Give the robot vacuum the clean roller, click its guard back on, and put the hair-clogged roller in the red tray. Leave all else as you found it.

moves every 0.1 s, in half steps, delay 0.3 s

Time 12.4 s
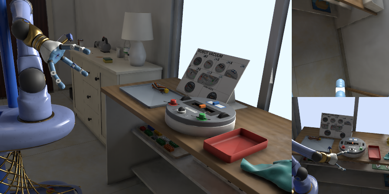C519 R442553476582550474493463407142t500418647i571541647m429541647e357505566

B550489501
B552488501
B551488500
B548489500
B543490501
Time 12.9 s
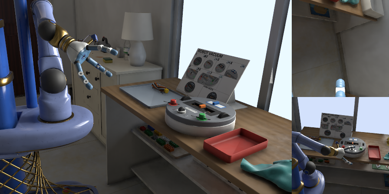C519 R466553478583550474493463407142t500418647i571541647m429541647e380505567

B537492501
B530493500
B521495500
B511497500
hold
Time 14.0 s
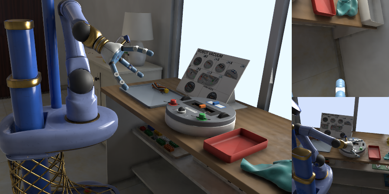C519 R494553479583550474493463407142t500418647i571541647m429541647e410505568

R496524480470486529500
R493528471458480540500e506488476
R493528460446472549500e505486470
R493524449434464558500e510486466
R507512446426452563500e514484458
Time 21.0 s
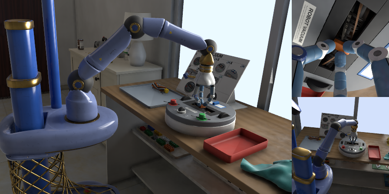C519 R567601537500600500585500553011t500483647i511506647m490505648e487519535

Rt500513494i484491489m520489489
Rt500515492i479488485m524487484
R498496501
R498490501
R497480499t500508496
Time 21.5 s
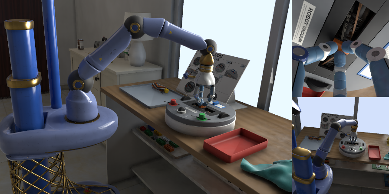C519 R567601538501600500585500553008t500486645i510505647m490504648e487519535

R497474499i479492486
R499464498t500503498
R500460500t500504498
R500474500
hold
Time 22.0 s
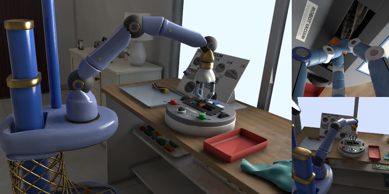C519 R566597538500600500585500553001t500494642i511500646m491500647e487519535

R500500500
hold
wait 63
R505510502493502509500
R511522506487506516500
R514532508486506518500
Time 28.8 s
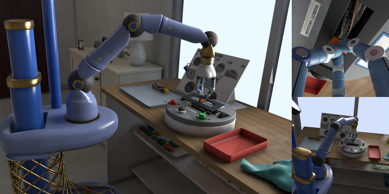C519 R566593538500600500585500553001t500494642i511499646m491500647e486518535

R508530503487506516500
R503524501491504510500
R500518500
hold
R500502500
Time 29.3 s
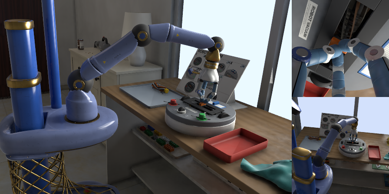C519 R568599538487599491586516548001t500494642i511499646m491500647e495528539

hold
R500500500
hold
Ri480493487m522491485
R500498500t500498500i488497492m514496491
R499496498502498499500t500487503i503505498m498505497
R492496497506498493500t500480505i513511501m486512500
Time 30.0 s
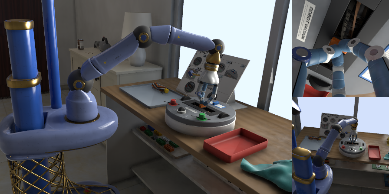C519 R568600538487599490586517548001t500494642i511499646m491500647e496530540

R486494492510496487500i515513502m484513501
R481492490514494482500t500490502i512512502m486511502
R482494492514494482500i505506501m494505501
R487496494510496487500
Ri499500500
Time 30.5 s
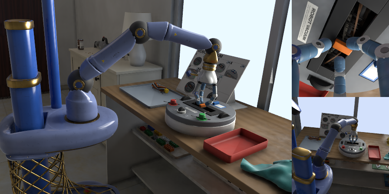C519 R566600537495600496586507551035t500474646i523511646m478512647e490522537

Ri499500500
hold
R500502500
R504508500
R506516500
R506518500
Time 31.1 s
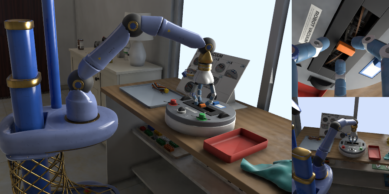C519 R565599537500600500585500553039t500473646i524513647m476514647e486518535

R502516499
R500508500
hold
R500500500
hold
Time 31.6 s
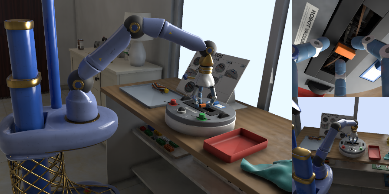C519 R566603537500600500585500553039t500473646i524513647m476514647e487519535

hold
R500504500
R500506500
R500506500t500499501
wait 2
R502500499500502500500t500505500i496498500m505497500
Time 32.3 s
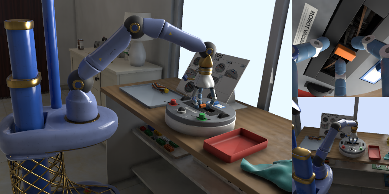C519 R566604537500600500585500553039t500473646i524513647m476514647e487519535

R502496499
R502496499500502500500t500506500i495498500m505497500
Rt500505500i495497500m505497500
Rt500505500i496497500m505497500
Rt500505500i496497500m505497500
Rt500505500i495497500m505497500
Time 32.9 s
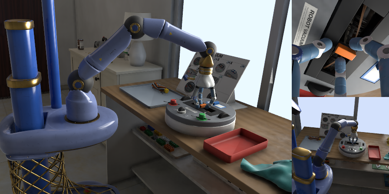C519 R566603537500600500586500552028t500479647i519512647m481511647e488520535

Rt500505500i495497500m505497500
Rt500505500i495497500m506497500
Rt500500499i500500499m506497499
Rt500503498i494497497m505497497
Rt500510495i486492492m512493492
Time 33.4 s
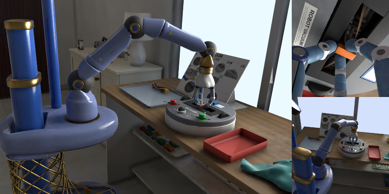C519 R566603537500600500586500552015t500485647i514508648m487507647e488520535

Rt500513494i483490490m515492490
hold
Rt500511495i484492491
R500498500
R500496500
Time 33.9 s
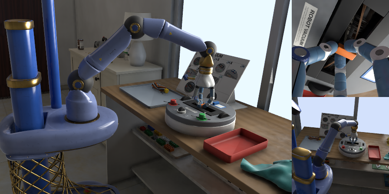C519 R566603537500600500586500552011t500487646i513507647m489506647e488520535

R500494500
R500490500
R500484500
R500476500
R500466500
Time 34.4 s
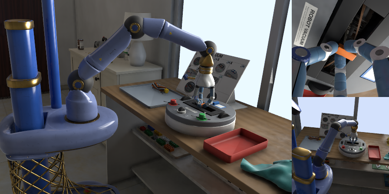C519 R566602537500600500586500552010t500488646i513507647m489506647e488520535

R500460500
R500470500
hold
hold
hold
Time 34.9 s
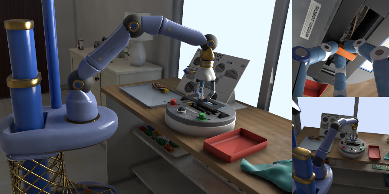C519 R566595537500600500586500552010t500488646i513507646m489506647e486518535

R495478504501500497500
R490456513502500495500
R468452538504500483500
R446466566506502472500
R426480587507502467500i484491491m516493491
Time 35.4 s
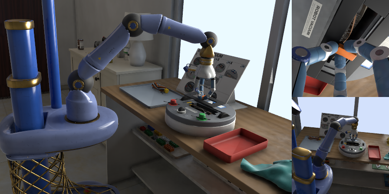C519 R566591537501600500586499552010t500488646i513507646m489506647e485517535

R421492595507502469500t500512493i482490489m518492489
R422498597508500477500t500514492i480489487m520491487
R422498597509500486500i479489486m520490486
R424500596511500496500
R424500596510500503500i479489487
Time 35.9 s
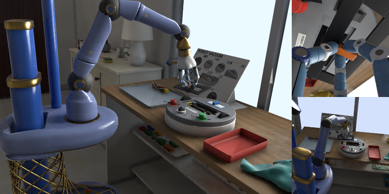C519 R551586557525597505583475550010t500488646i513507646m490506646e462502538

R424504598507500508500
R426508597504500509500
R428518597501500514500
R429532594496500519500
R434548590490500523500
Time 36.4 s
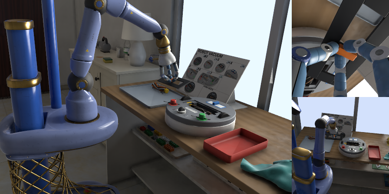C519 R531586583527595512583470548009t500489645i513507646m490506646e447498540

R437558587487500527500
R445574575486500525500
R456586562489500521500
R470590539493500516500
R484584519497500508500
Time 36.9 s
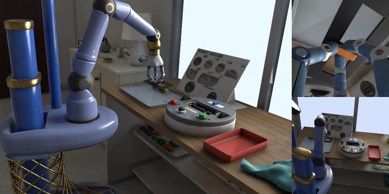C519 R514597606509599505587490549009t500489645i513506646m490505646e453501550

R494566507
R498544501i478490487m520491487
R500522500
Rt501511494i481492489m518493489
Rt501508496i484493492m515494492
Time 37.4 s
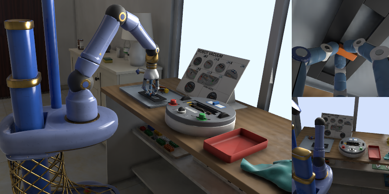C519 R508619613500600499587500549009t500489645i513506646m490505646e465510563

hold
Rt500506497i487495494m512496494
R500500500t500502499i495498498m504498498
R500502500t500499500i500500499m500500499
Rt500499500i501500500m499500500
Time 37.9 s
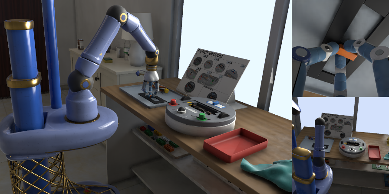C519 R508620614500600500587500549010t500489645i513507647m490506646e465510563

R499500498t500498500i501501499m499501499
R500498500t500497500i502501499m499501499
R500494500t500493501i504503500m494504500
R500482500t500487501i509506500m489507500
R501462497t500483501i513508500m485509500
R506436493501500497500t500481500i515509500m484509500
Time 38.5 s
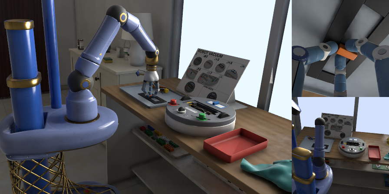C519 R508620614500600500587500549015t500486645i516508646m487507646e465510563

R514412482502500495500t500481500i516510500m483509500
R530402461507500491500t500481500i517510500m483509500
R548404436511500485500t500482500i517510500m483510500
R562416418512498480500t500482500i517510500m483510500
R570430409511498479500t500482500i517510500m483510500
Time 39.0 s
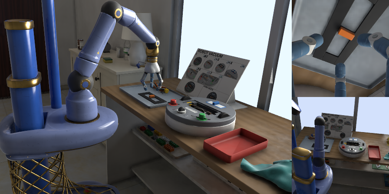C519 R510604611503600501587497549062t500460646i534520646m467519646e460506558

R576450402507498480500t500482500i516509500m484510500
R580464398502500484500t500481500i516509500m484509500
R583482395496500491500t500484500i514508500m485509500
R583494395493500494500
R585502394492498497500
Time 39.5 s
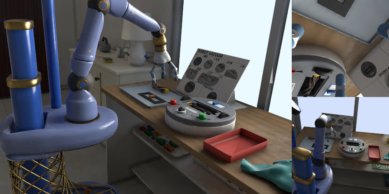C519 R527586588520597511584477549120t500432647i559534647m442534647e449499543

R585506394492498501500t500498500
R585512394491498510500t500499500
R584518396492500518500
R581524404492500523500
R572530414492498524500
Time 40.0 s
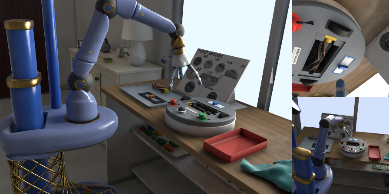C519 R551586558519598506583481552142t500418647i571541647m429541647e462503539

R553530437495498519500
R533528459496500512500
R514518482
R505508496498500501500
R500500500
